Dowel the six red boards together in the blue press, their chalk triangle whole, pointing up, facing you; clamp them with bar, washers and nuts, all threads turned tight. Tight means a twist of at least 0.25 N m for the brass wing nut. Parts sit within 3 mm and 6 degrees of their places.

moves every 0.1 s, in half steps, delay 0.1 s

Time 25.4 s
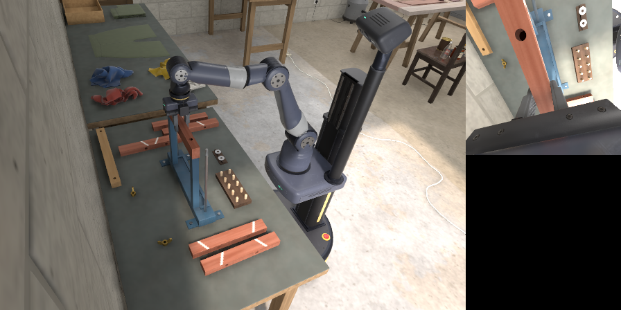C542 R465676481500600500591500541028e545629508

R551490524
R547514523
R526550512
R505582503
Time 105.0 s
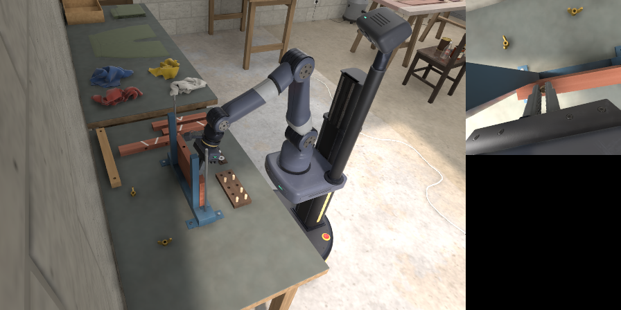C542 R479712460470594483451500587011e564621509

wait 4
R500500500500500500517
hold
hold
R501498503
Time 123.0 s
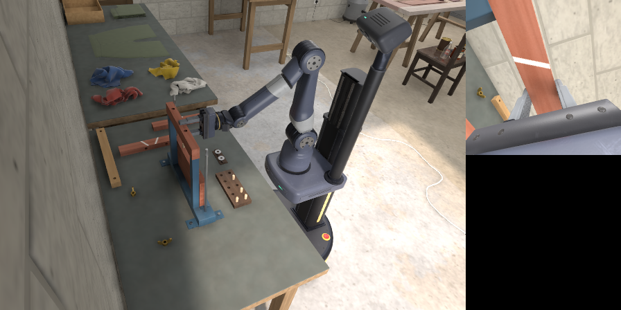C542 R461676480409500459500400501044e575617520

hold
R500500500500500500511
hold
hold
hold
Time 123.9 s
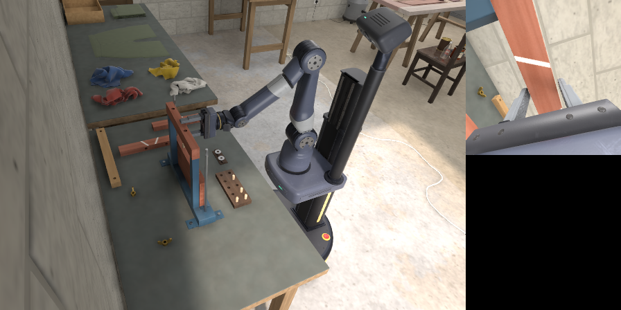C542 R464676481409500459500400501055e578617520

R536494519507504490500
R515492510513510477500
R499490502517512466500
R492492497522512459500
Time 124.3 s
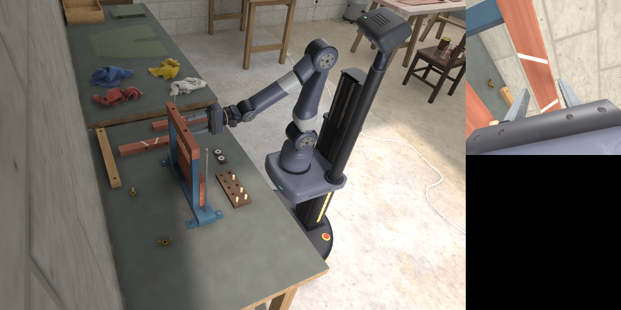C542 R468674483408517465484401493055e590616524

R489494498521510457500
R492494495522506452500
R492494495521504449500
R493494493521502447500
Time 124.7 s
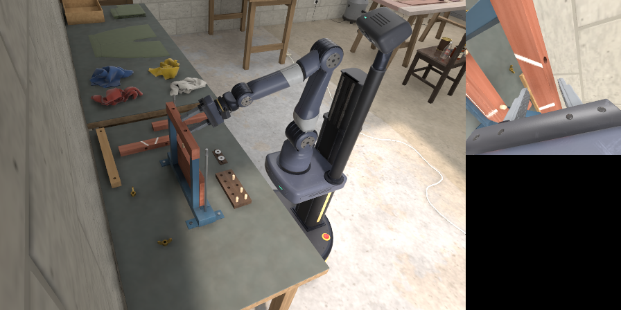C542 R466673482418552475452415480055e591616524

R492492495522500445500
R493492496520498444500
R494492498519498441500
R494494498519498441500
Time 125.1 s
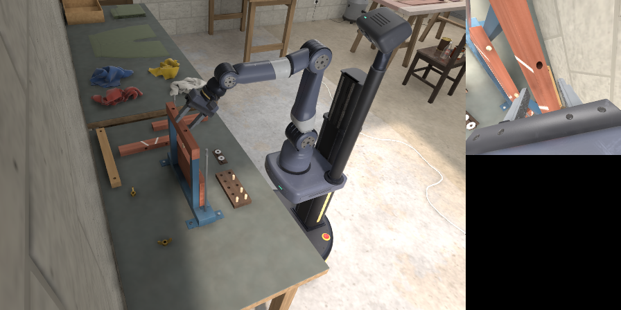C542 R465671480447583484423445468055e576617519

R493494500518496443500
R494494501517496444500
R497496501517496449500
R501498503513496454500
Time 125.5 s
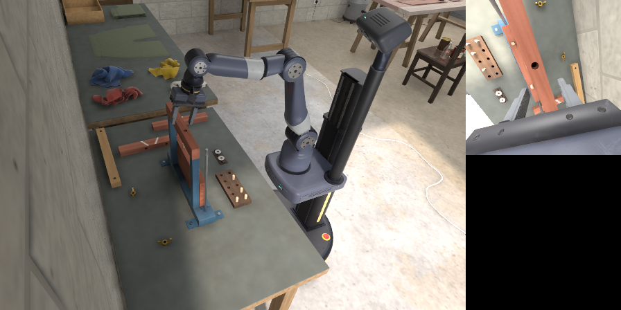C542 R464669480485599496409485460055e552625510

R502514504509498468500
R502538504
R503544502502500497500
R503532502
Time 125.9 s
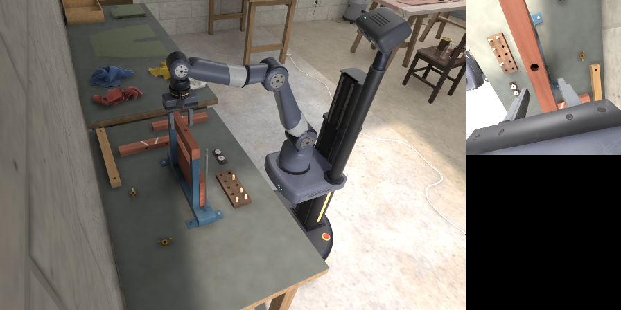C542 R464676480500600500409500459055e544630507

R501518503
hold
hold
hold
hold
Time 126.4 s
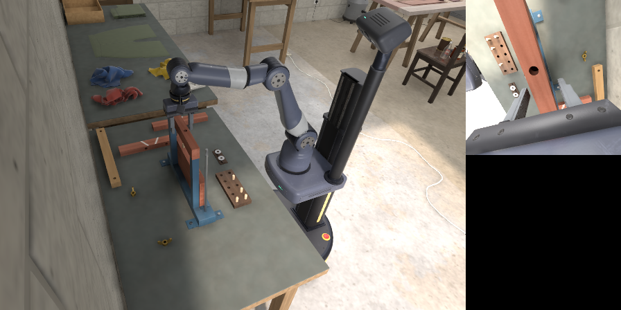C542 R464678480500600500409500459055e544630508

R502498501500500500460
R502498501500500500460
R502498501500500500460
R502500501500500500460
hold
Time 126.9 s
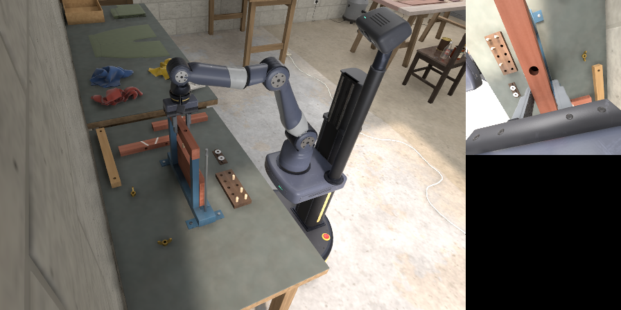C542 R464678480500600500409500459028e544630508

hold
R502498501
R502494501
R502488501
R511484505
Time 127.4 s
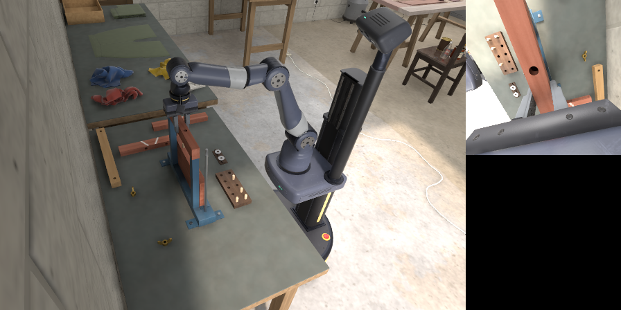C542 R464677480500600500409500459028e544630507

R524486511
R545488520
R554500523
R538532515
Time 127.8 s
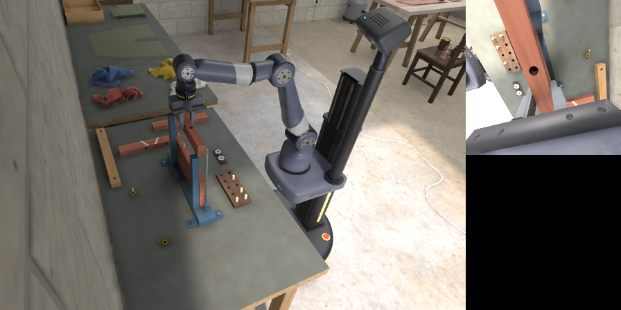C542 R472676483500600500409500459028e552625511

R509568504
R495586497
R494584498
R496572499
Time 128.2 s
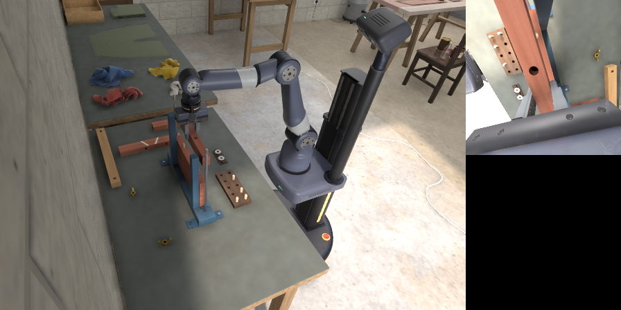C542 R472693483500600500409500459028e553625511

R496560499
R497540498
R500522500
R502508501
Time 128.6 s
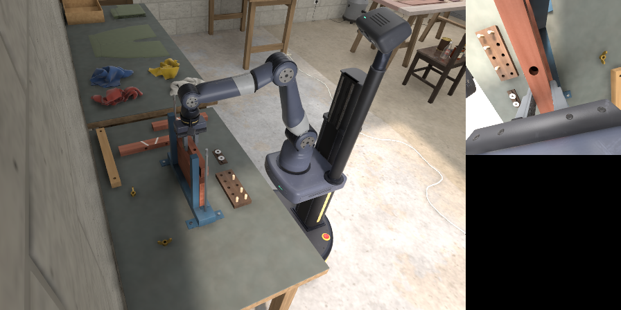C542 R471703483500600500409500459028e550626510

hold
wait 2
R499498502
R496502499
R494504498
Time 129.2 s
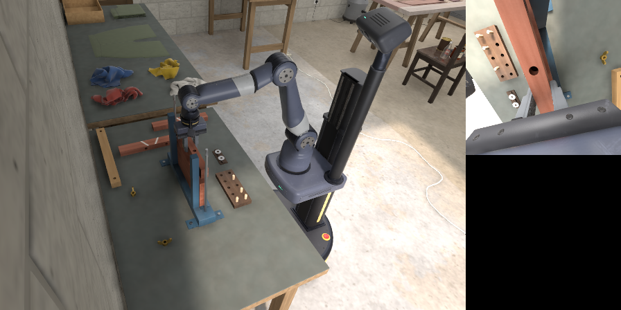C542 R471703483500600500409500459028e550626510

R497506498
R498508499
R502508501
R502508501499500502500
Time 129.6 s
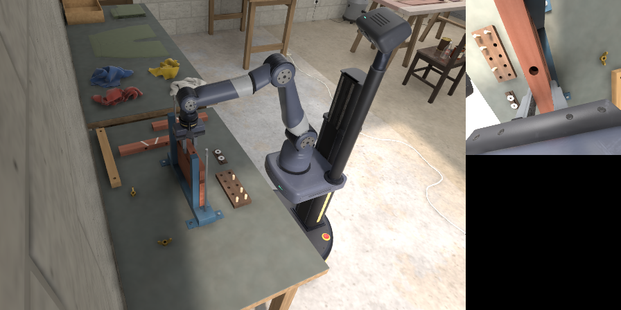C542 R470705482500600500409500459028e549627509

R499508502
R499508502
R500510500
R500510500
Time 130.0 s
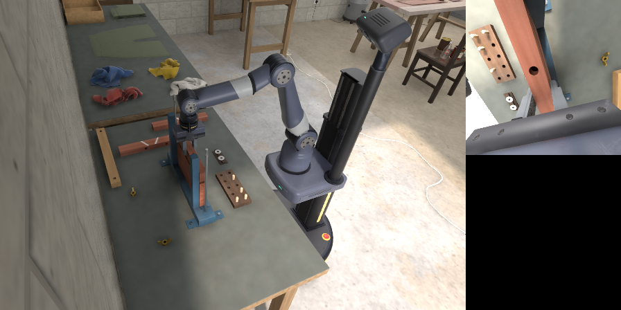C542 R470708482500600500409500459028e548627509

R500510500
R499506502
hold
hold
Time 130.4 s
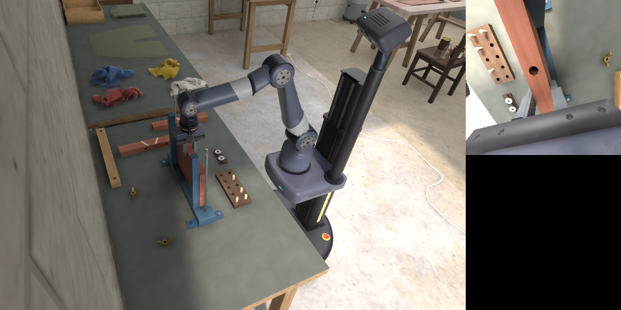C542 R470710482500600500409500459028e548627509

R502498501
hold
hold
hold
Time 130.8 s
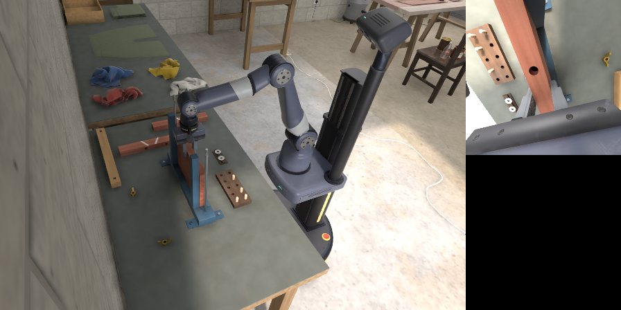C542 R470710482500600500409500459028e548627509

R502500501500500500510
R502500501500500500508
hold
hold
R499496502
